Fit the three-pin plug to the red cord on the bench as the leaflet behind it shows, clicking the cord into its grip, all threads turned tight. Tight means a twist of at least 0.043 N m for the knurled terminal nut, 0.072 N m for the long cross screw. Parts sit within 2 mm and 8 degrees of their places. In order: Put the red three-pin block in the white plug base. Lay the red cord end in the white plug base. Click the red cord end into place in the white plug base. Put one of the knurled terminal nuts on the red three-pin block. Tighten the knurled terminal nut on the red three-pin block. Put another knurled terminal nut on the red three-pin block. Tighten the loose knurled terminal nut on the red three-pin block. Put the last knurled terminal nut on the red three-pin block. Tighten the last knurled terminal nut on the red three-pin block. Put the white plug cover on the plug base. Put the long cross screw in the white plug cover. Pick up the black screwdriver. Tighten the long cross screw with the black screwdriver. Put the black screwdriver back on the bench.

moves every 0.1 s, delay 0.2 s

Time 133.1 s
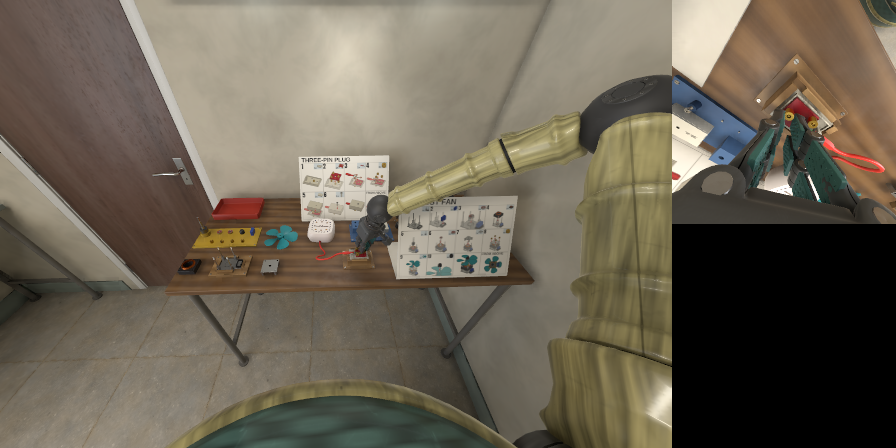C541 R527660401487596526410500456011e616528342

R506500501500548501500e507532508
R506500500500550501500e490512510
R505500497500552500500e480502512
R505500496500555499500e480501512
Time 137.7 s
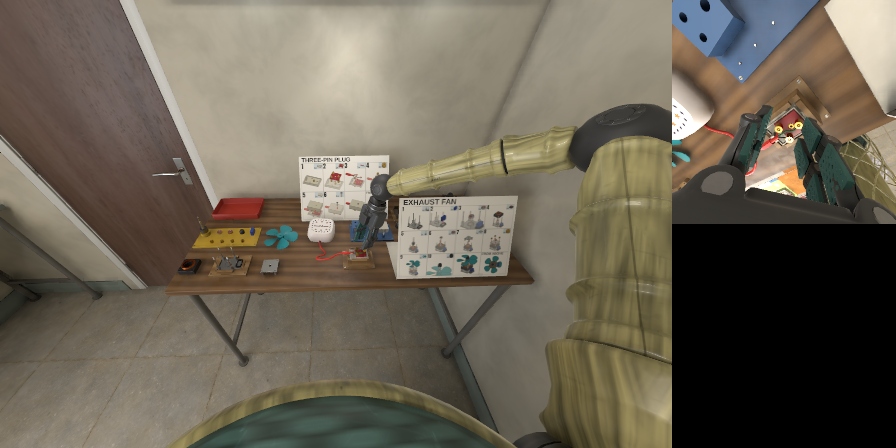C541 R528655405479597490561505421040e620538344

R526503540504461495500
R533505538503465495528
R538507534502471496500
R536508527501478497508
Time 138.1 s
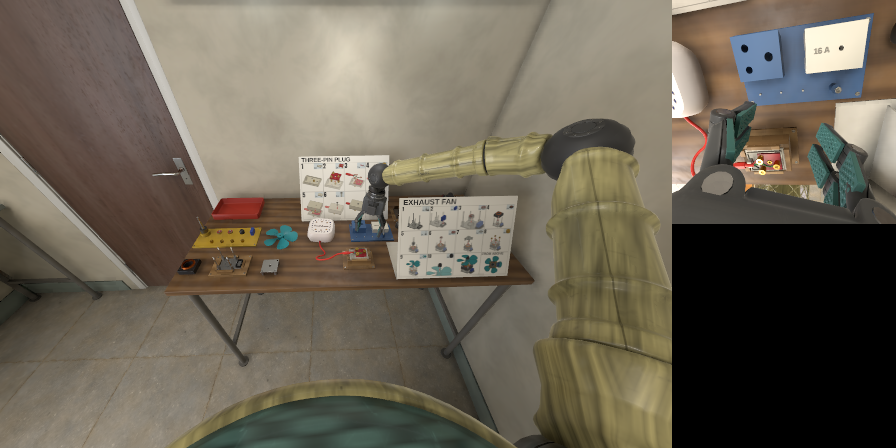C541 R536656422492599489595504470079e615545349

R524509516501488498500
R510510506501495499500
R501506501
hold
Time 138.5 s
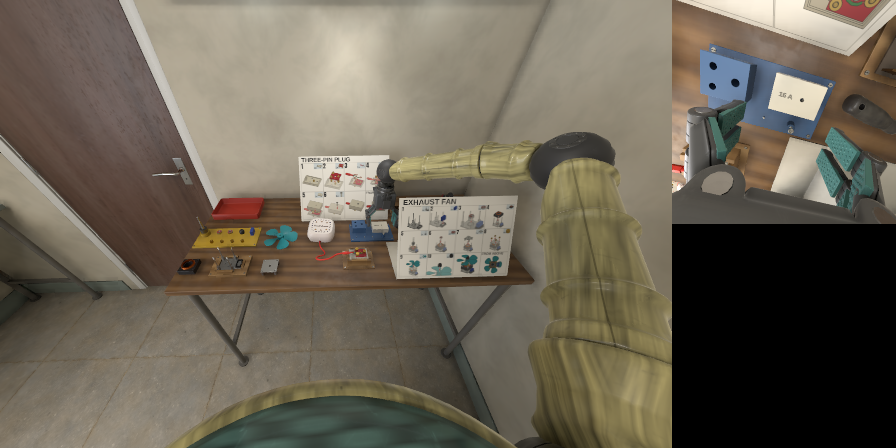C541 R550660433499599489600501503098e614551351

hold
R500500500
hold
hold
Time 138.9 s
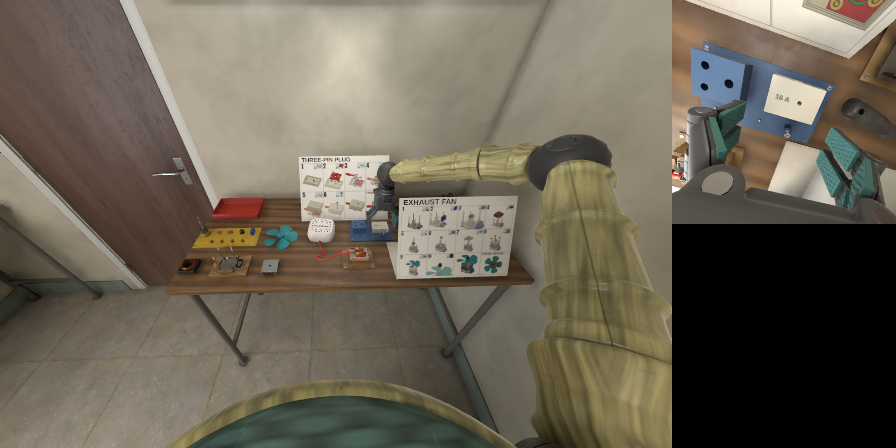C541 R551661434500599490600500504098e614552351

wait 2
R500502499500500500495
R500506499500500500488
R501511499
R501514499
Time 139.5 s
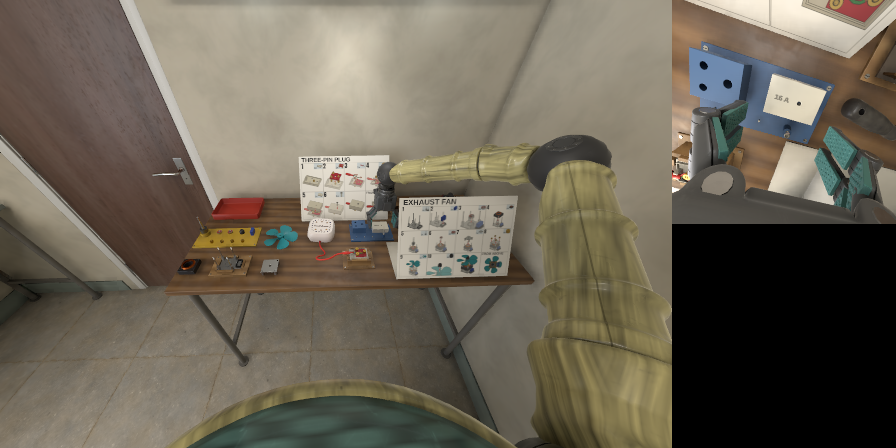C541 R551662434500599490600500504088e614552351

R501514499
R500513500
R499509500
R499506499
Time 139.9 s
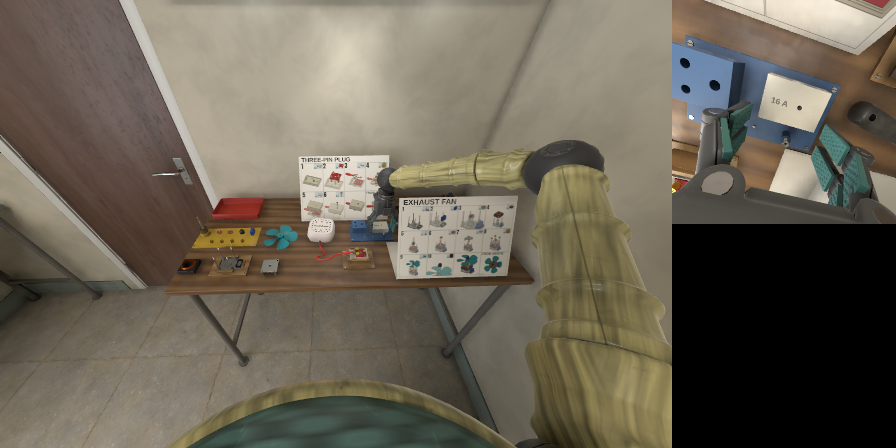C541 R551668433500599490600500504086e614555352

hold
hold
R500500500500500499474
hold
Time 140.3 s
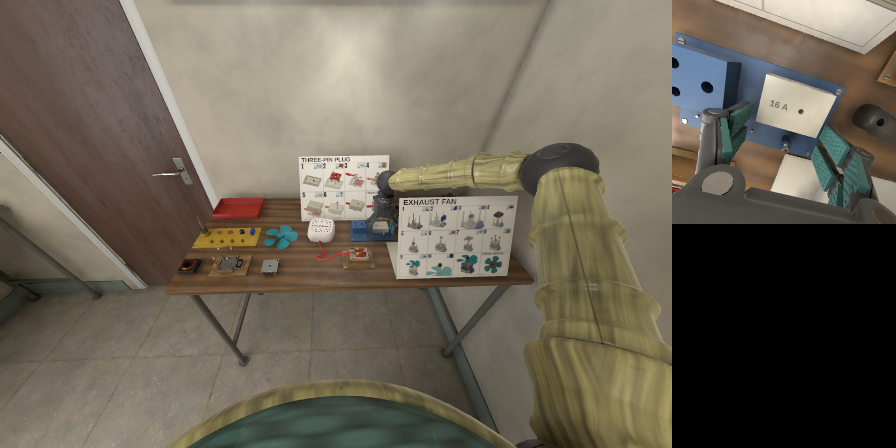C541 R551670433500599490600500504086e613556353

R499500500500500500500
hold
hold
hold
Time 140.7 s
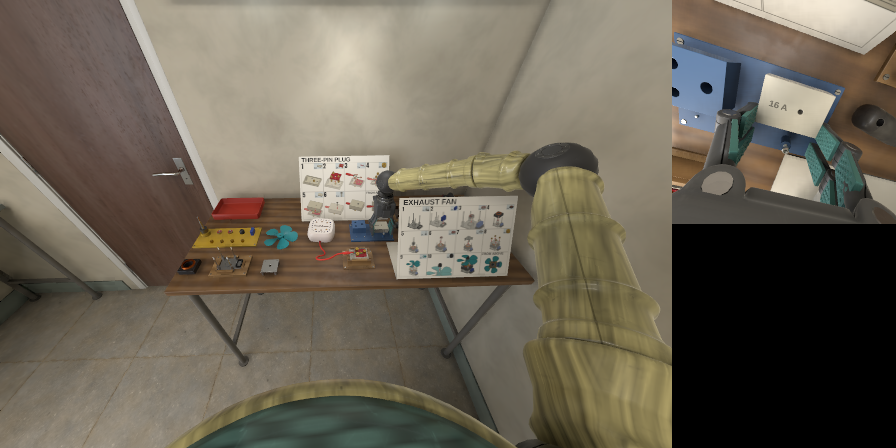C541 R551670434501599490600500504071e613556353

R499495500
R499489500
R500476500
R497466498
R484465491
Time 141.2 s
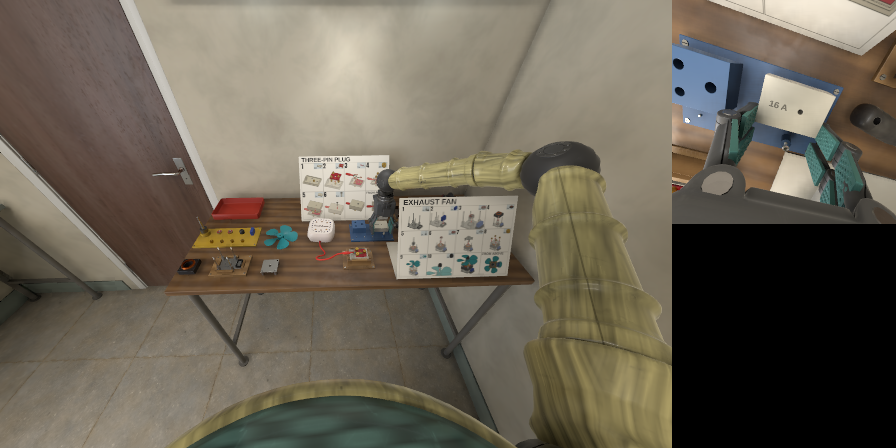C541 R551668434500599490600500504071e613555352

R469474483
R458485477
R454494472
R460499463
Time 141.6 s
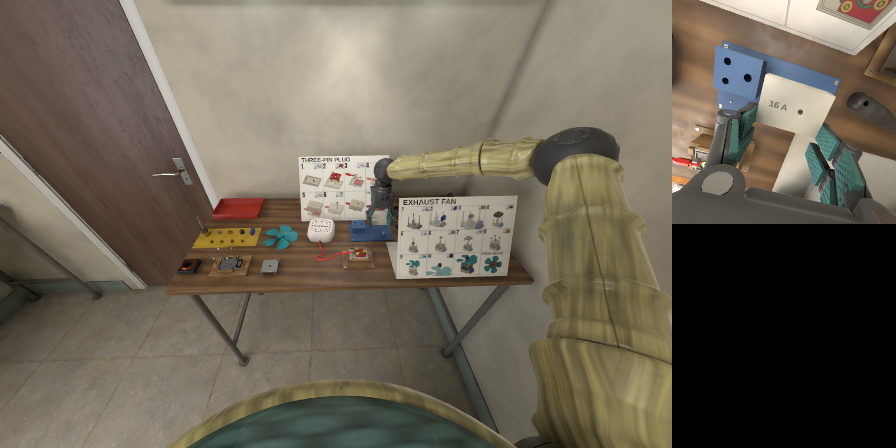C541 R545655430500600490600500504071e613547351

R470500455
R482499449
R490500445
R494501444
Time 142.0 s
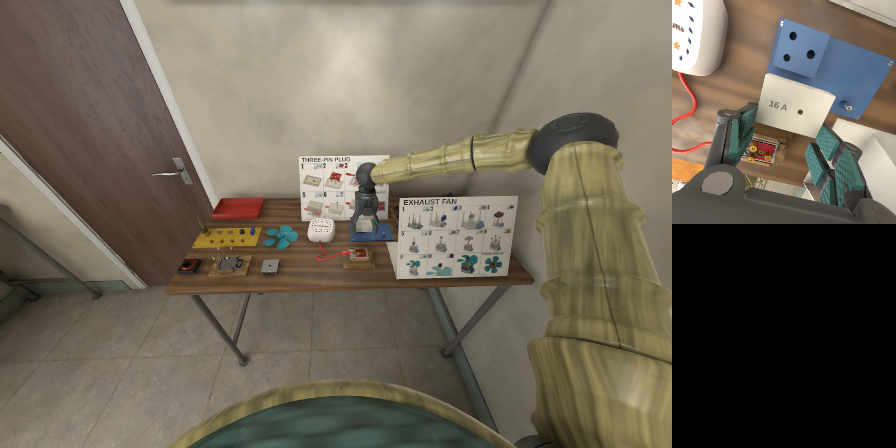C541 R528654415501600490600499504071e610541351

R495501444
R496501447
R496502453
R498504471
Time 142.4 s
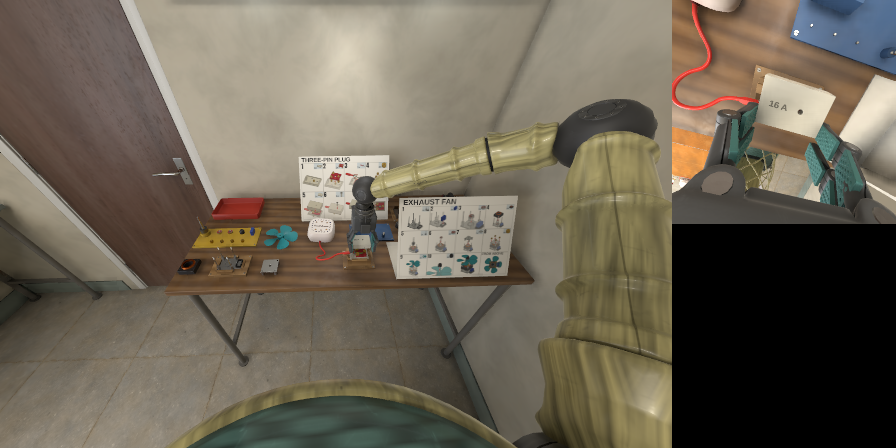C541 R524654392501600491600500504071e615535346

R499506489
R500505499
hold
hold
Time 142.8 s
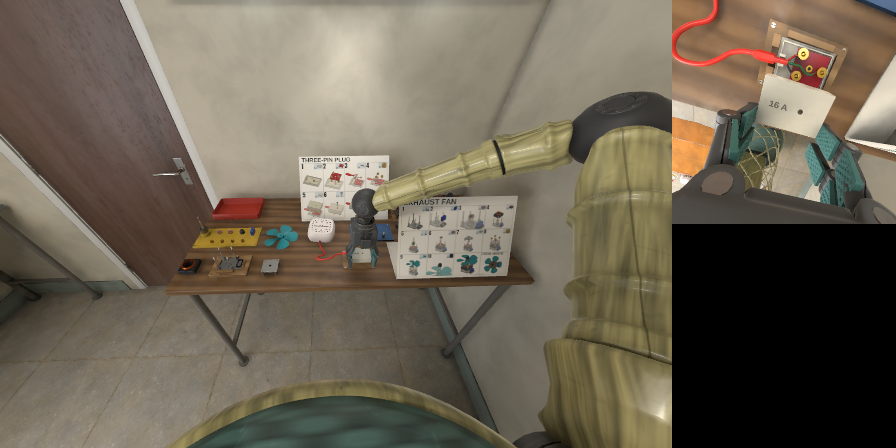C541 R523656378501599490600500504071e617533344

hold
hold
hold
hold
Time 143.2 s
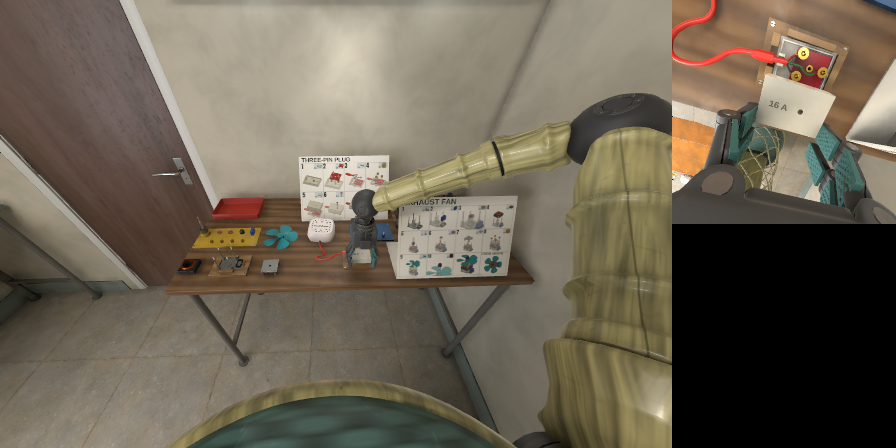C541 R524656378501599490600500504071e617534344

hold
R500500504501500499500
R499501509502500499500
R498501517504500498500
R498502522505500497500
